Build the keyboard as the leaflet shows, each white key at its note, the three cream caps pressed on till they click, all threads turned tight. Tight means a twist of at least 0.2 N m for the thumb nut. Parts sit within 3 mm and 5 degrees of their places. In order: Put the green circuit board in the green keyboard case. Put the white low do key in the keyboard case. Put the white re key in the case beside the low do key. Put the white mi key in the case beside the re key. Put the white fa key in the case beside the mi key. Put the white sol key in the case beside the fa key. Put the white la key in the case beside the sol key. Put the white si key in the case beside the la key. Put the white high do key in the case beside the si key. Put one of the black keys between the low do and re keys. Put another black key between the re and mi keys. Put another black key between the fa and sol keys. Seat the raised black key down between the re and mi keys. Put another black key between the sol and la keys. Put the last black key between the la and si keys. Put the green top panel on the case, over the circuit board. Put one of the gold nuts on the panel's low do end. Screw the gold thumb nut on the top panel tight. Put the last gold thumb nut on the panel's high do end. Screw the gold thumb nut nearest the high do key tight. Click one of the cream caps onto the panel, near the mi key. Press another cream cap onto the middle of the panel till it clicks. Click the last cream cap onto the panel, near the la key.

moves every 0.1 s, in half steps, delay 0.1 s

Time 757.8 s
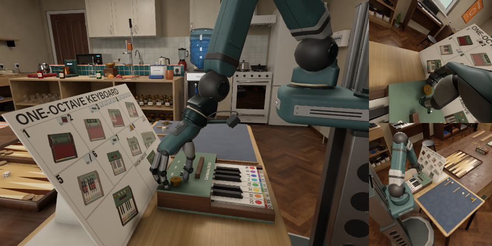C516 R496569366498600502415499447039t515520624i524574626m506573625e552436401

R503500497516472512500m500501500
R503500497513476511500
R504502499510482507500
R502502499
hold
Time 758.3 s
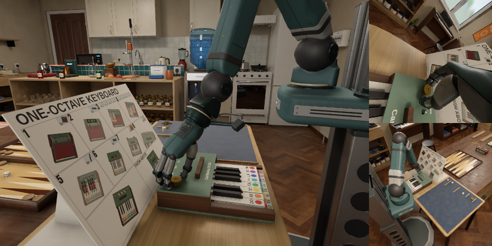C516 R496568365486598513429500429039t515520624i523574626m506574625e552436400

R500502500500500500500i501500500
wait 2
Rt500505500i500495500m500495500
hold
Rt500505500i500494500m500495500
Rt500504500i500494500m500495500
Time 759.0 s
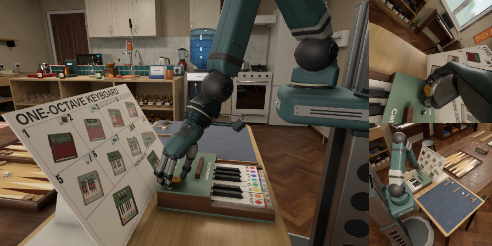C516 R496568365485598514431500428033t515523624i524571626m506570626e552436400

Rt500504500i500494500m500495500
Rt500504500i500494500m500495500
Rt500504500i500494500m500495500
Rt500499500i500493500m500494500
Rt500501499i500497499m500499499
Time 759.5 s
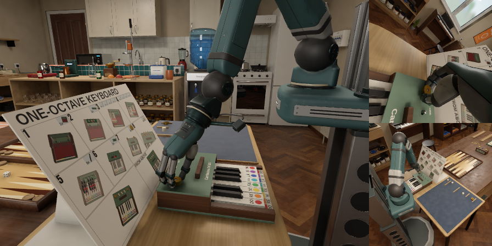C516 R496568365485598514431500428022t515527625i524564626m506564626e553436400

Rt501512497i499494498m500495497
Rt502526492i498489496m500490495
Rt504536485i497483493m499484492
hold
Rt503533486i497482493m499483492
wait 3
R499502502496508495500
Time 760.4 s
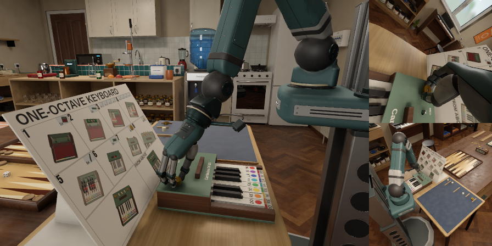C516 R496568365485598514430500428017t516530624i524561625m507562625e552436400

R497502505491518490500
R497502505487524489500
R497502505484528488500
R497502505483530486500
R498502507483530486500
